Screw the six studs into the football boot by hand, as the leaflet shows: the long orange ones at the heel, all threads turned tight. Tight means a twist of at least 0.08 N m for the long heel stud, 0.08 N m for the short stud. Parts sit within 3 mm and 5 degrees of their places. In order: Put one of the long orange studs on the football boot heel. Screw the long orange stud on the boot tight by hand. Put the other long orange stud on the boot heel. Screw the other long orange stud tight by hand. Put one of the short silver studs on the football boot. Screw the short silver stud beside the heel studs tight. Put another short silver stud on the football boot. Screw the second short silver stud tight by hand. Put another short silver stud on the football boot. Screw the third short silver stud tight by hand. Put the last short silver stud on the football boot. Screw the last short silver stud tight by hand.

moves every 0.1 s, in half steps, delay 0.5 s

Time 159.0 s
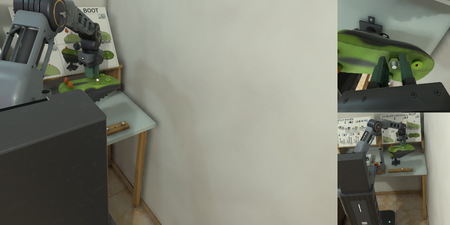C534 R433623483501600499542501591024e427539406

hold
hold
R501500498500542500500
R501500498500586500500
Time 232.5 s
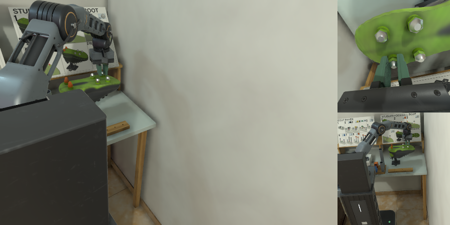C534 R443623491500600498406500465016e431546411

R500500500500454500500
R500500500500416500500
R500500500500394500500
R500500500500390500500
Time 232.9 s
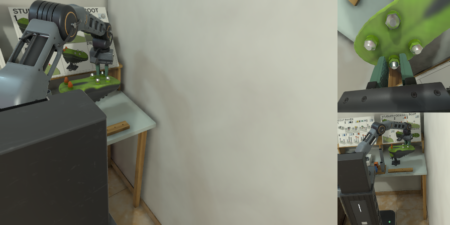C534 R443623490500600498401500490024e431546411

R500500500500390500500
R500498500500390500500
R500498500498390501500
R500500500498390501500
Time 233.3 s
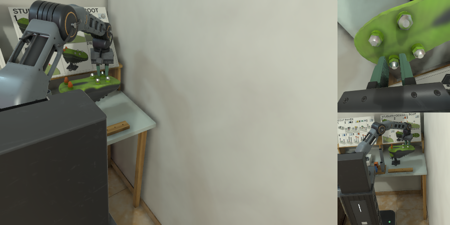C534 R443623490501600499413500451024e431546411

R500500500500392500500
R500500500500392500500
R500498500500390500500
R500500500498390501500
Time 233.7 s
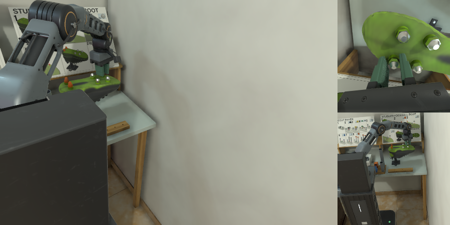C534 R443623490501600499474499404024e431546411

R500500500498390501500
R500500500500390500500
R500500500500390500500
R500500500500390500500
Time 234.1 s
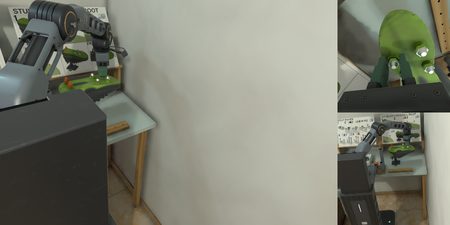C534 R443623490501600499549499413024e431546411

R500500500500392500500
R500500500500392500500
R501500498498390499500
R500500500498392499500
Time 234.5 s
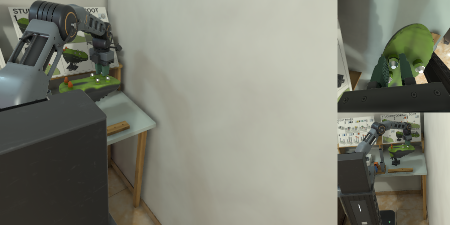C534 R443623491501600499594499465024e431546411

R500500500498410501500
R500500500499430502486
R500500500500460500500
R500500500500484500500
